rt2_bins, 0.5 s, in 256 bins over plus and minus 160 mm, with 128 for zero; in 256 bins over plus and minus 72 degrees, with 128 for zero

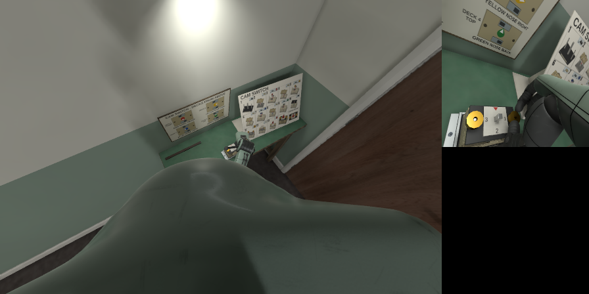R 523 -229 72, 3 -1 -100, 95 -31 3, 11, tips 23 36 127, 24 77 130, 8 54 84, -13 49 74. Camera 91 -14 965, 44 -10 -89, -22 -98 0

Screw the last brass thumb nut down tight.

0 128 128 128 128 128 128 247 117 133 128 138 122 128 128 128 128 128 128 128
